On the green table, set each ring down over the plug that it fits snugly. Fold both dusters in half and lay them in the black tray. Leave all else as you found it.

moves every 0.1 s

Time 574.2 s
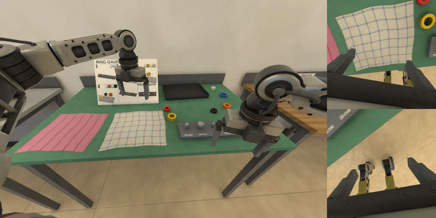C536 R556573297500600500595500469110e614529255 L469560356500600500595500469110e415514309

hold
B502500496
B507500487
B514500474
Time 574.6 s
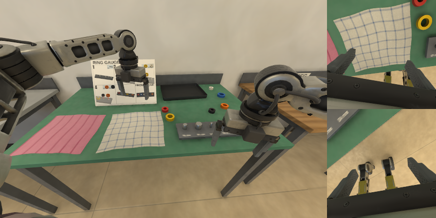C536 R557573297500600500595500469110e613529256 L469560357500600500595500469110e414514308

B520499461
R501501500 L502500501 B526499450
B531498441
R501500500 B535498434
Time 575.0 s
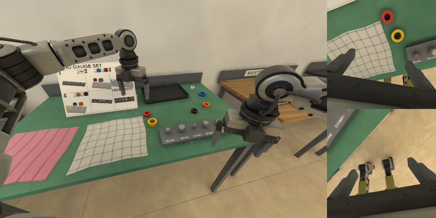C536 R557573297500600500595500469110e612529256 L469560357500600500595500469110e413514305

L501501501 B537498429
R501500500 B539498426
B539497426
B537497429
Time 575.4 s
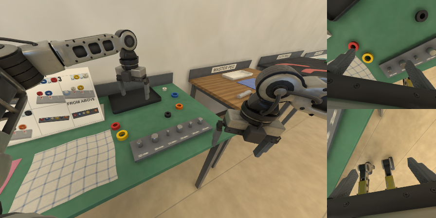C536 R557573297500600500595500469110e612529256 L469560357500600500595500469110e412514305

B534497434
B531498440
B527499449
B521499459
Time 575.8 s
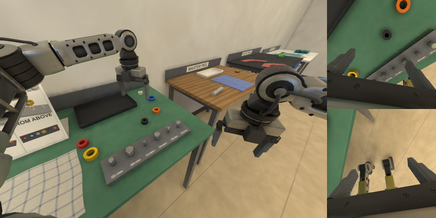C536 R557574297500600500595500469110e613529255 L469560357500600500595500469110e414514307

L499499499 B515500471
R499499500 L499499498 B508500484
L498500499 B503500497
B501500508
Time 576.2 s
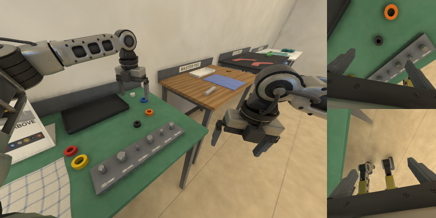C536 R557573297500600500595500469110e614529255 L469560356500600500595500469110e416514310

B503500518
B506500527
R499501501 L499500501 B509500536
L498500500 B511501544
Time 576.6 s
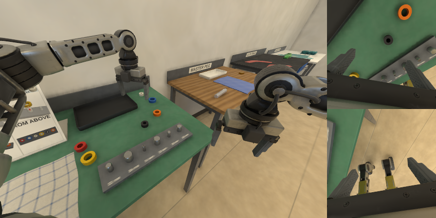C536 R556573298500600500595500469110e614529253 L469560357500600500595500469110e416514310

B513501552
B515501559
B516501565
B516501570
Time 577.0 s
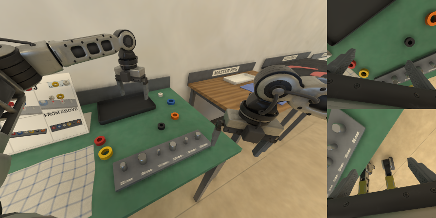C536 R556574298500600500595500469110e614529251 L468560356500600500595500469110e417514310

R499500500 L499500500 B517501574
B518501577
B519501578
B519501579
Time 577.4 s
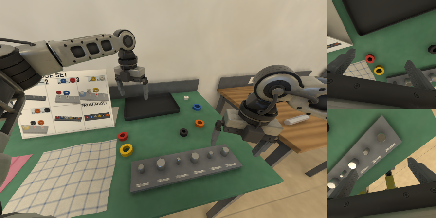C536 R556574298500600500595500469110e614529251 L468560356500600500595500469110e417515311

B519502579
B518502578
B517501575
B517501570
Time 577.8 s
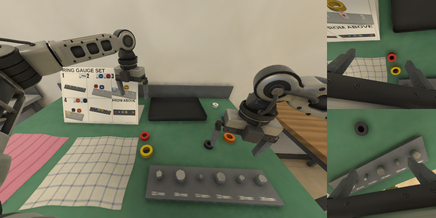C536 R556574298500600500595500469110e614529251 L468560356500600500595500469110e417515310

B516501565
B514501560
B512500553
B511500545
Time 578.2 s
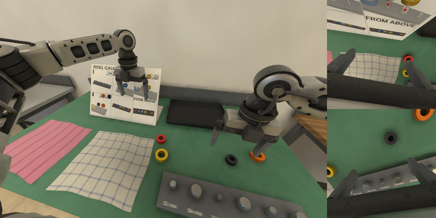C536 R556574298500600500595500469110e614529253 L468560356500600500595500469110e416515310

L501500500 B509500537
L501500500 B507501528
B504500519
R501499499 L501500500 B502500510
